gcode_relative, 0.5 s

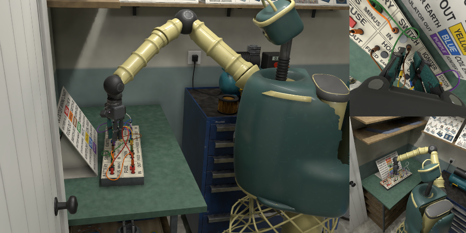R 719 10 117, 0 1 -100, 81 -59 0, 22. Base. Camera 211 1372 813, 16 -91 -38, -98 -19 4

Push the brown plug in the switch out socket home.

G91 G1 X-0.7 Y0.2 Z-38.0 A0.0 B0.2 C0.0 S22.0
